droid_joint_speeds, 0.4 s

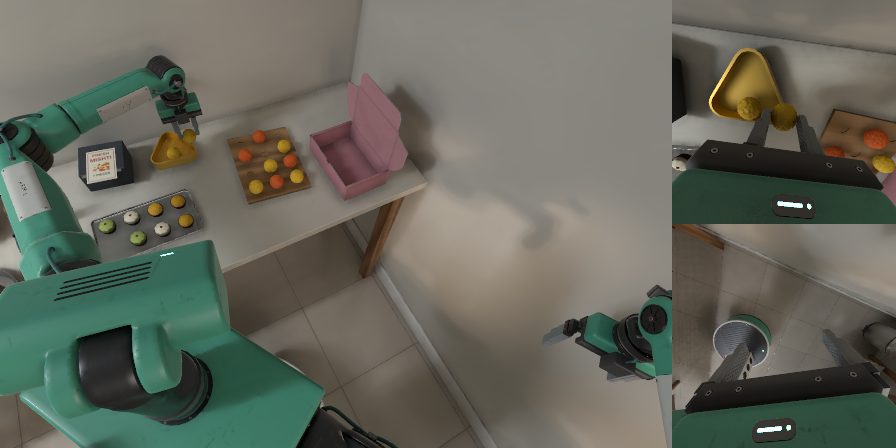R joints 0 109 10 106 111 -94 18, 448 -529 1123, 0 0 -100, 0 -100 0, 110. L joints 84 71 -87 82 -91 86 -114, 593 570 922, 2 -1 -100, 82 -57 2, 39. Torso joints 604. Base. Camera 79 -161 1785, 48 19 -86, 50 -86 9

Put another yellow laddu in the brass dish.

[0.00, 0.00, 0.00, 0.00, 0.00, 0.00, 0.00, 0.00, -0.03, 0.14, 0.02, -0.05, 0.01, -0.01, -0.19, 0.66, 0.000, 0.000, 0.000, 0.000]
